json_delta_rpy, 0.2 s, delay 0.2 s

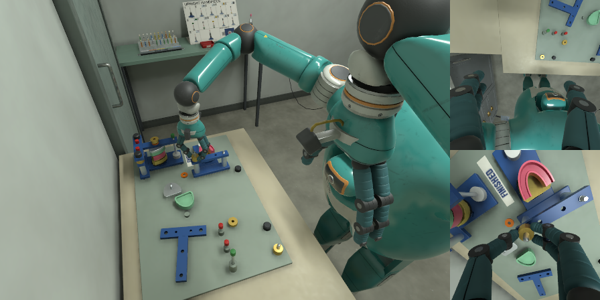R 482 -329 107, 0 0 -100, -88 48 0, 18, tips 0 -18 145, 12 17 146, -12 18 146. L 342 146 406, 0 0 -100, 0 -100 0, 126, tips 0 75 145, 12 -74 147, -12 -74 147. Base. Camera 565 336 707, -21 -72 -66, -95 30 -2

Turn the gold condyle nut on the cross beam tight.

{"right": {"position": {"x": -0.9, "y": -0.4, "z": 0.7}, "rotation": {"roll": 0.0, "pitch": 0.0, "yaw": -25.5}, "grip": 0.03}}
